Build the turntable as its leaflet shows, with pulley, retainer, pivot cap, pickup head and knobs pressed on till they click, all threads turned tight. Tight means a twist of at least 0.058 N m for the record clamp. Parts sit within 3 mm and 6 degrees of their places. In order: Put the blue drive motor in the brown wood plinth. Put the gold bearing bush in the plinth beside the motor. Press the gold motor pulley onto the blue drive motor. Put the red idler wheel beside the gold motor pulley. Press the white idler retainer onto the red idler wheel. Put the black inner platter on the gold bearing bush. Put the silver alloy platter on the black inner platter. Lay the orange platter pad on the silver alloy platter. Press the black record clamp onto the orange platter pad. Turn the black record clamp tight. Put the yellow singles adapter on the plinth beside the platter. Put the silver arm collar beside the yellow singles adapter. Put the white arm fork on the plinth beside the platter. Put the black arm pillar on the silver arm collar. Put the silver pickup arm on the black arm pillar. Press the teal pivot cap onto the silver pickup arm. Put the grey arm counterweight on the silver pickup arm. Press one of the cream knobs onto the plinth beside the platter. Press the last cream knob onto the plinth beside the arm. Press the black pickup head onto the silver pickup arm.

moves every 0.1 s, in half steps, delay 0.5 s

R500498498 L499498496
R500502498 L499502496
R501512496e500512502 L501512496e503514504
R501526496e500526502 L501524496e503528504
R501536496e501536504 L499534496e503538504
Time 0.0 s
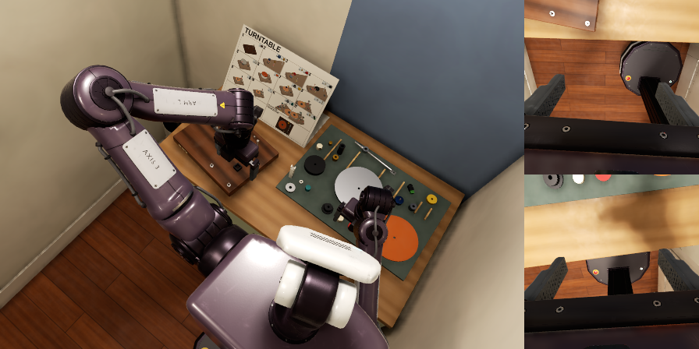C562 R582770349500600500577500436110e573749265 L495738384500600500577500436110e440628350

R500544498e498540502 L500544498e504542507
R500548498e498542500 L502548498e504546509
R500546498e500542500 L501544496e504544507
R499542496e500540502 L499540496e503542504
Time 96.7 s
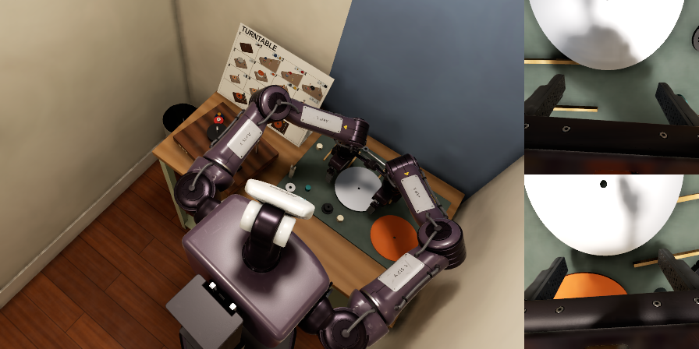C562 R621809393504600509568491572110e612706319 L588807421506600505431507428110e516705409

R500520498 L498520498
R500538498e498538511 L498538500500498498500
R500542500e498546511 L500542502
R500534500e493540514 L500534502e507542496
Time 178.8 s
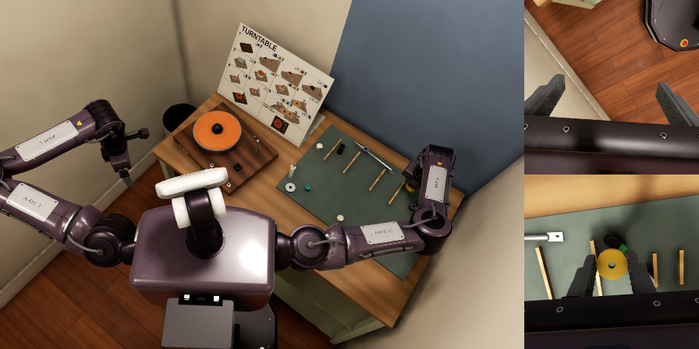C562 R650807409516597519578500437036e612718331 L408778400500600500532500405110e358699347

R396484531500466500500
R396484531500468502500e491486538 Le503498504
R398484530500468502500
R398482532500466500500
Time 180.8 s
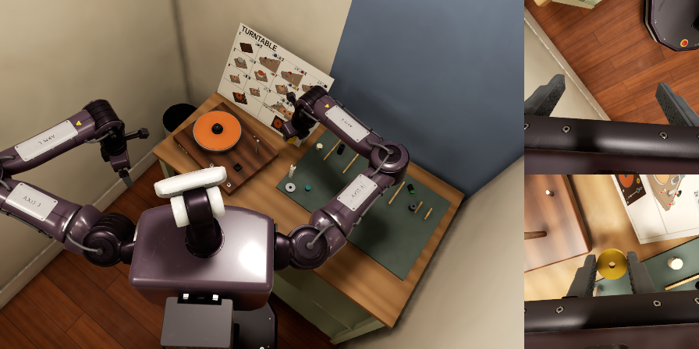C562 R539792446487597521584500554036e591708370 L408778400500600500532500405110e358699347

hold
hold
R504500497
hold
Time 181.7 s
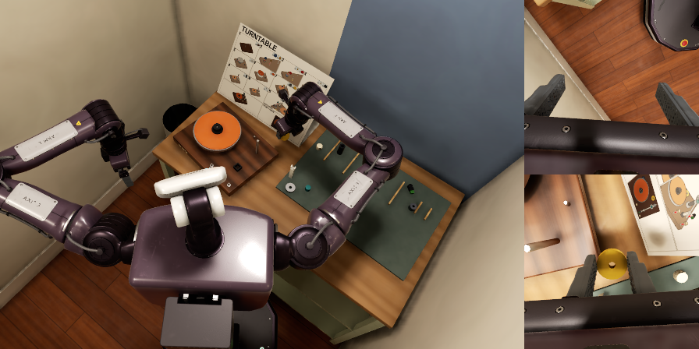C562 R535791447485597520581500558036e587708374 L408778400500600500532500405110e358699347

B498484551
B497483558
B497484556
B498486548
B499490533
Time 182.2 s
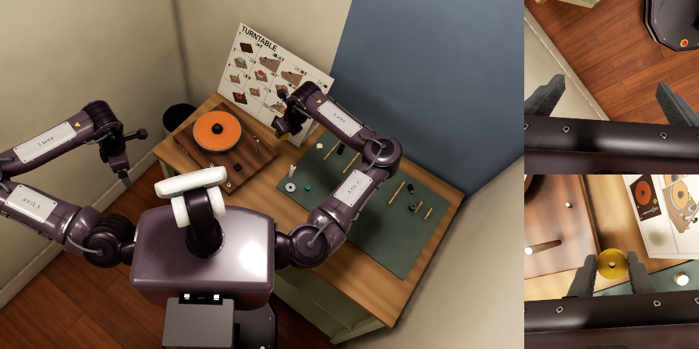C562 R533791448485597519580500560036e586708376 L406778398500600500534500406110e357699344

B500496514
hold
hold
hold
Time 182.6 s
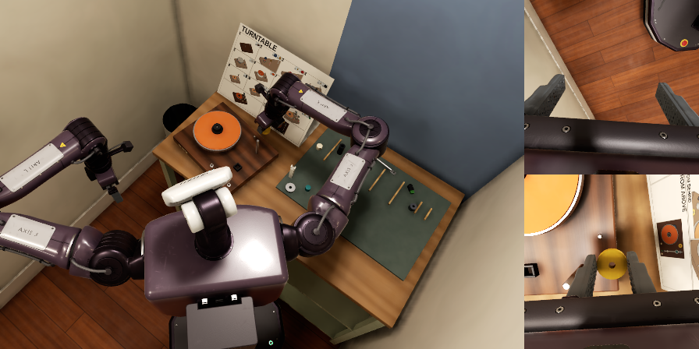C562 R515791453482597517569500572036e580708391 L399778383500600500549500413110e359699322

hold
hold
hold
hold
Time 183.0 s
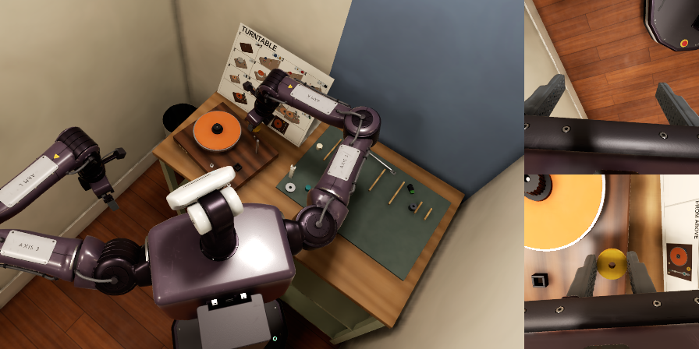C562 R509791455481597516565500576036e577708397 L397778378500600500554500416110e361699315

R502514498
R501528496
R502528498
R502522498
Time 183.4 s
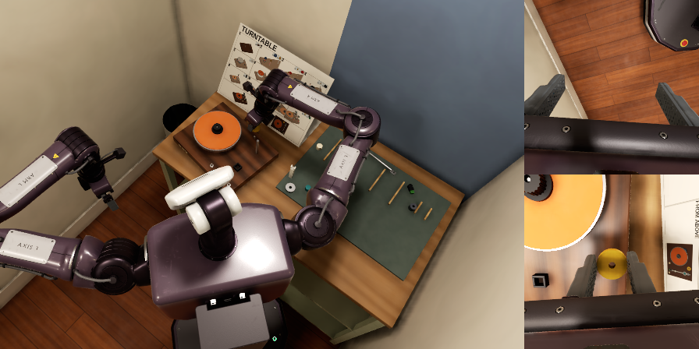C562 R509791455481597516565500576036e577708397 L396778378500600500554500416110e361699315

R502512498
hold
hold
R500514500
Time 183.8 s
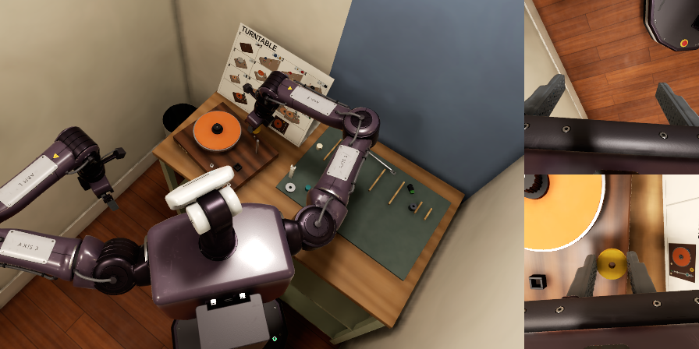C562 R509794455481597516565500576036e577709397 L396778378500600500554500416110e361699315

R498528500
R500534500500500498500
R500528500
R502520498
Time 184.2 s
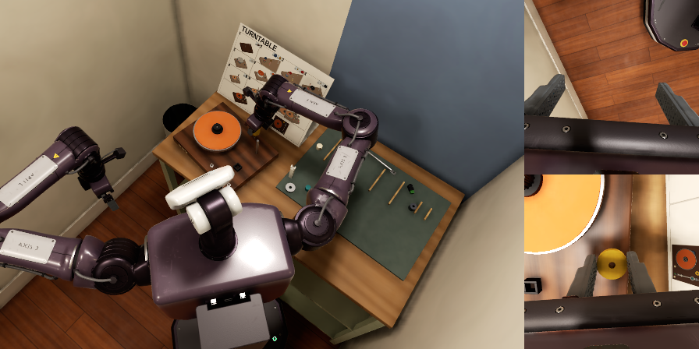C562 R509797455481597516565500576036e576710397 L397778378500600500554500416110e361699315

R502514498
R502510498
R502514498
hold
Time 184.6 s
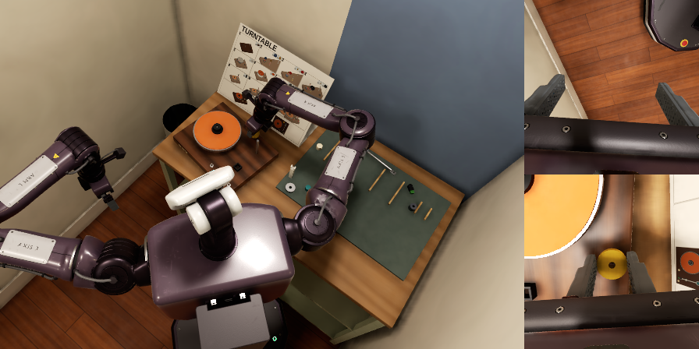C562 R508802455482597515565500576036e575713398 L397778378500600500554500416110e361699315

hold
hold
hold
R501510496
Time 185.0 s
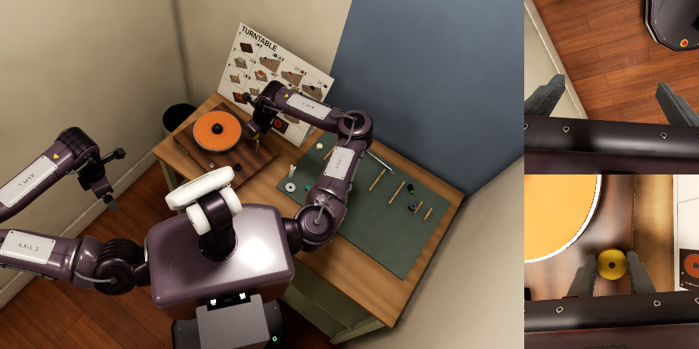C562 R508805455482597516565500576036e574714398 L397778378500600500554500416110e361699315

R502508498
R504508499
R504506497
R503506495
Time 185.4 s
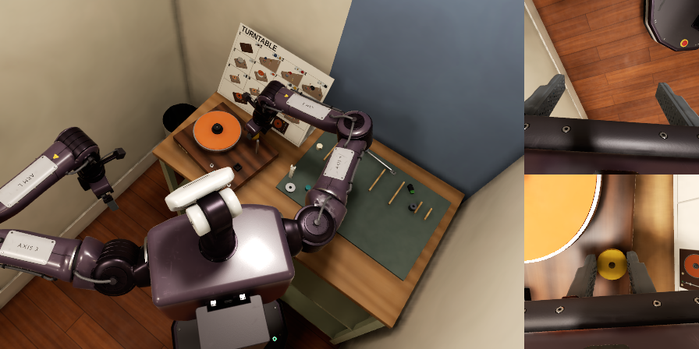C562 R508805456482597516565500576036e574714399 L396778378500600500554500416110e361698315

R503506493
hold
R502506491
R500506492
R499506494
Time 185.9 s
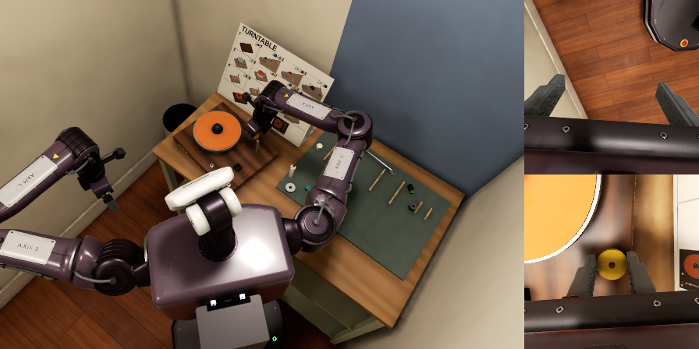C562 R508805456482597516565500576036e574714399 L396778378500600500554500416110e361699315

R499506496
R500508500
hold
R502506502
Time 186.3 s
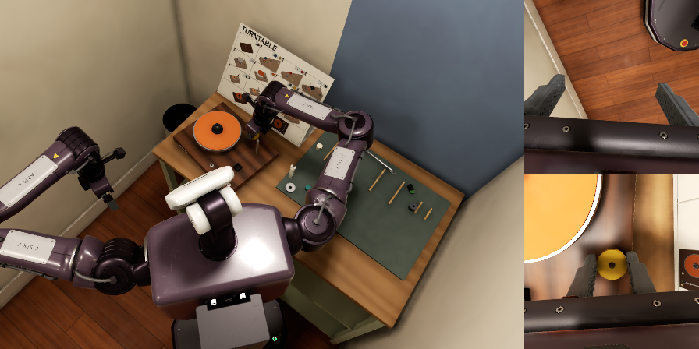C562 R508805455482597516565499576036e575714398 L396778378500600500554500416110e361699315

R504506501
R504508501
R506508501
R510506498
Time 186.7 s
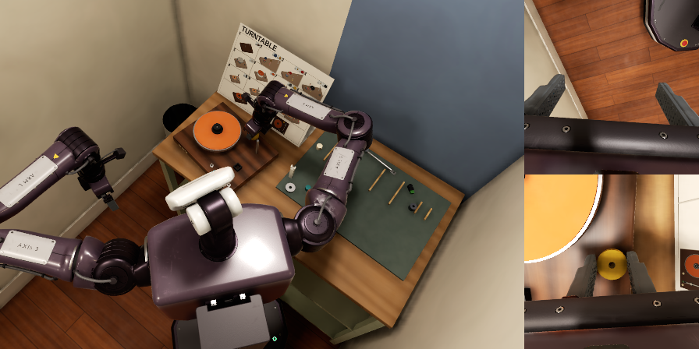C562 R508805455482597516565500576036e574714399 L397778378500600500554500416110e361699315

R509506496
R509508492
hold
R508506490
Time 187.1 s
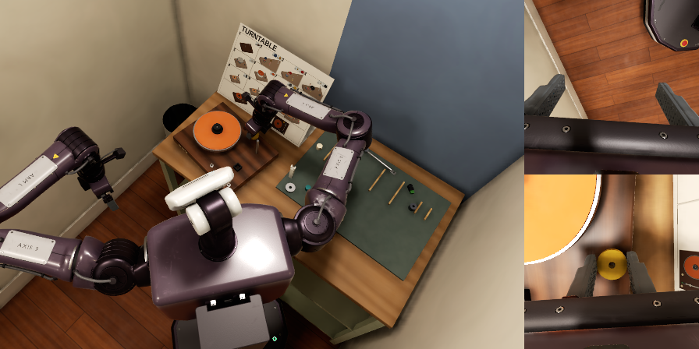C562 R508805456482597515565500576036e574714399 L396778378500600500554500416110e361699315

R506508489
R504508489
R501504494
R502502498
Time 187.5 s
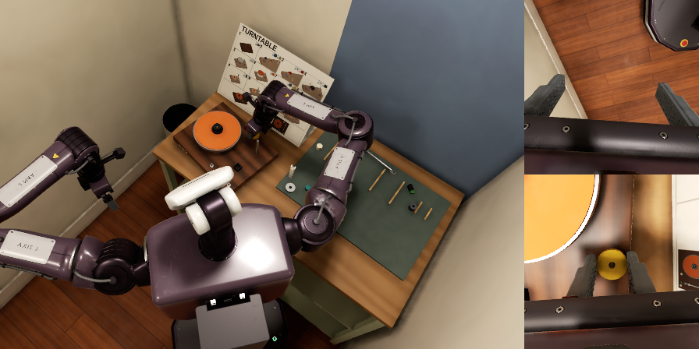C562 R509805456481597516565500576036e575715398 L396778378500600500554500416110e361699315

R502502498500500502500
R502504500
R502506500502500502500
R502506498
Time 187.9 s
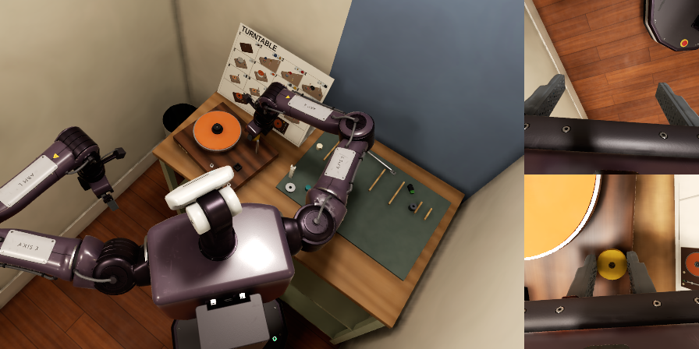C562 R509806455482597516565500576036e576715398 L396778378500600500554500416110e361699315

R502506498
R502508498
R502508498502500502500
R502508498
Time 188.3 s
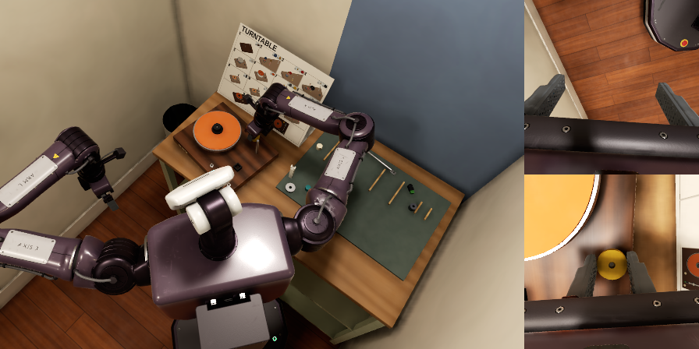C562 R509807455481597516565500576036e576715398 L397778378500600500554500416110e361699315

R502510498
R502512498
hold
R502510498500500500500
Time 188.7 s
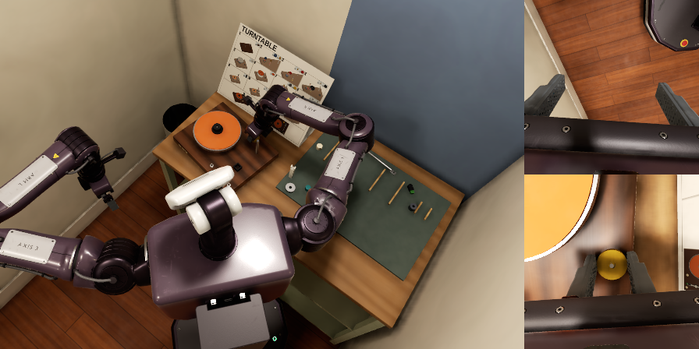C562 R509809455481597517565500576036e576716398 L396778378500600500554500416110e361699315

R502508498498500502500
hold
R502500500500500500500
hold
hold
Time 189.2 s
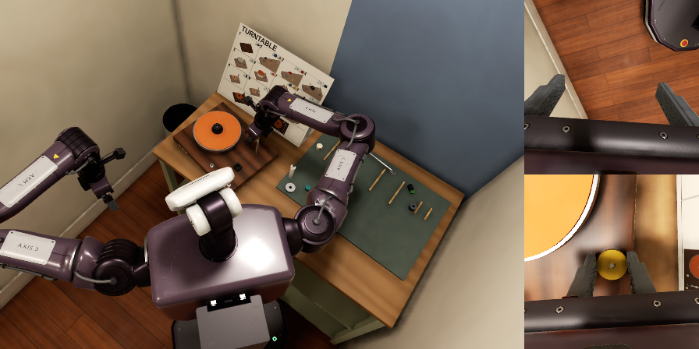C562 R509809455479596518565500576036e577717398 L397778378500600500554500416110e361698315

hold
hold
R502500498500500500511
hold
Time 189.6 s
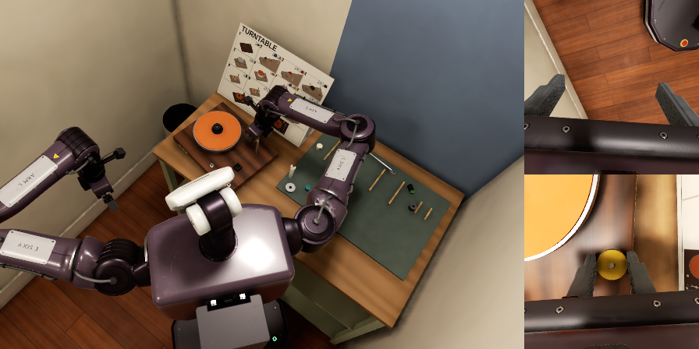C562 R509809455479596517565500576036e577717397 L396778378500600500554500416110e361699315

hold
hold
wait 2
R500496498
R500474498
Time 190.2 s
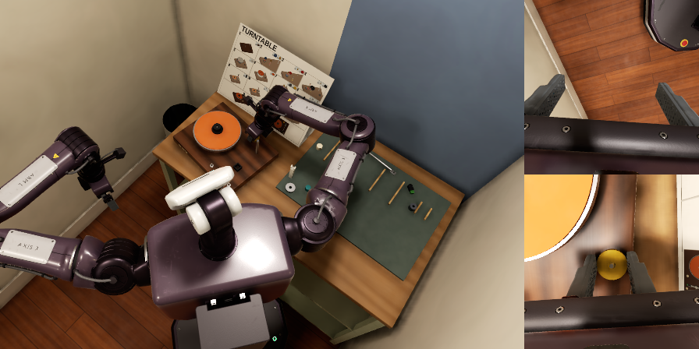C562 R509809455479596517565500576036e577717397 L396778378500600500554500416110e361699315

R502444498500500500503
R504416497
R505400495
R519412472497500496500e514460487
R538434446495500493500e532466475
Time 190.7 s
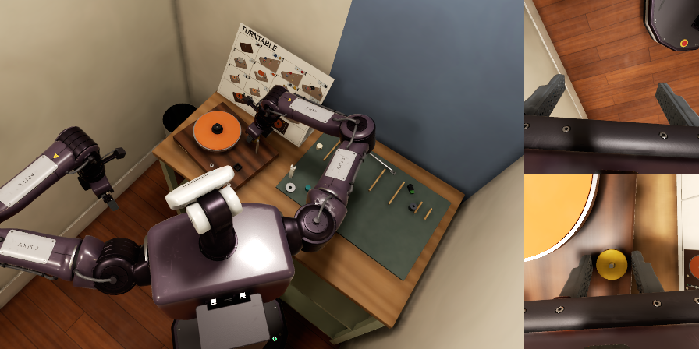C562 R509808455479596517565500576047e577717397 L397778378500600500554500416110e361699315

R552466424492500491500e541482470
R565496414490500490500e544486465
R568518411489500488500e546490462
R564528412489498488500e544496463
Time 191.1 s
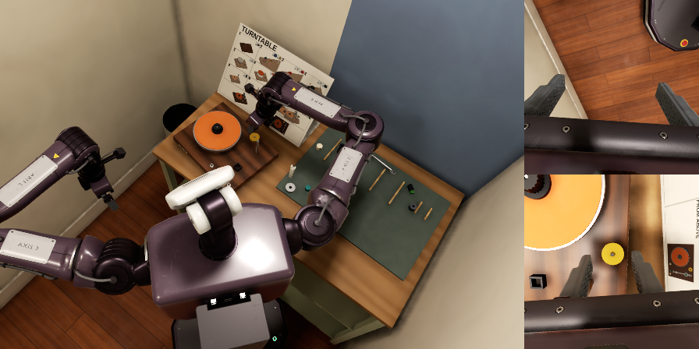C562 R510790454479596517565500576047e579711396 L397778378500600500554500416110e361699315

R562534412490498490500e536500464
R562534412490500490500e537508462
R561534415492500489500
R558534419492500489500
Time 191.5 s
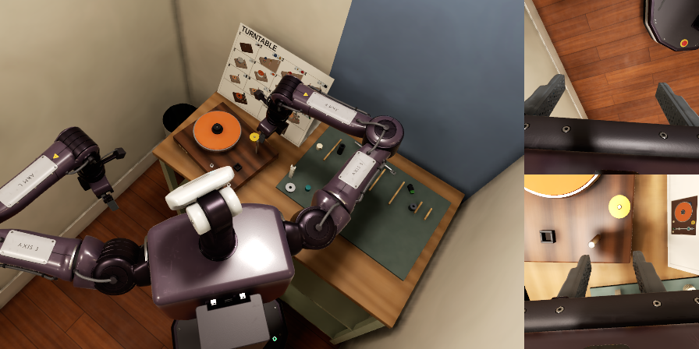C562 R521785438486598512565500576050e589705388 L397778378500600500554500416110e361699315

R545532436492500491500
R529530460495500495500
R514520479497500496500
hold
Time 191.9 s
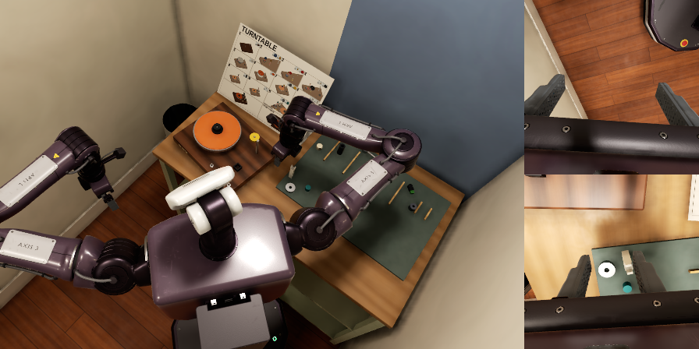C562 R535792419494600505564500577050e599706379 L397778378500600500554500416110e361698315

R500500498
hold
hold
R502514498
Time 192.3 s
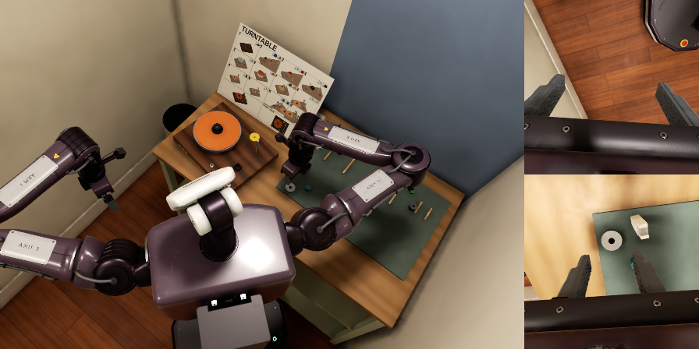C562 R543799407499600500564500577050e605710372 L397778378500600500554500416110e361698315

R500532498
R500544500
R502548500
R502550498500500500500e489504516
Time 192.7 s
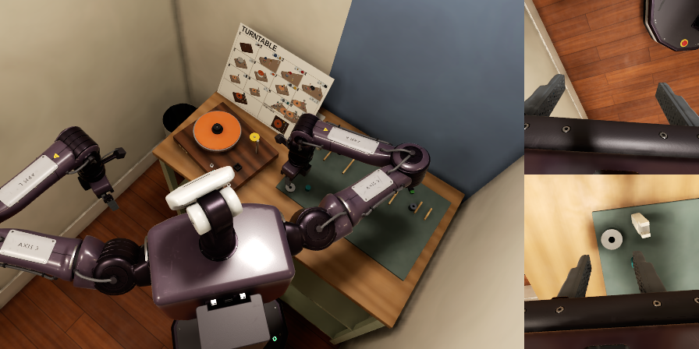C562 R543799407500600500564500577050e605711372 L397778378500600500554500416110e361698315

R500550498
R500542498
R502534498e494522509
R502520498e497522505
